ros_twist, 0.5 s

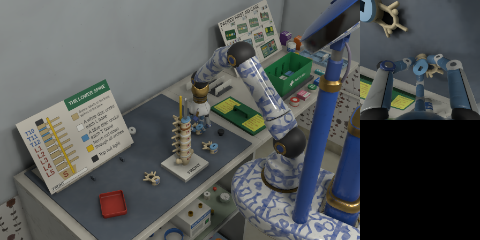R 506 -164 844, -1 0 -100, 98 -20 -1, 31, tips 0 -19 146, 22 12 146, -23 13 146. Base. Camera -268 1214 2102, 43 -67 -61, -85 -53 -1

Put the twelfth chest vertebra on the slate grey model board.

twist: {linear: {x: -0.001, y: 0.001, z: -0.027}, angular: {x: 0.00, y: 0.00, z: 0.00}}
gripper: {position: 0.016}
thumb: {thumb_x: 0.000, thumb_y: -0.008, thumb_z: 0.002}
index: {index_x: 0.010, index_y: 0.007, index_z: 0.004}
middle: {middle_x: -0.010, middle_y: 0.004, middle_z: 0.004}
cmd_vel: {linear: {x: 0.000, y: 0.000}, angular: {z: 0.000}}
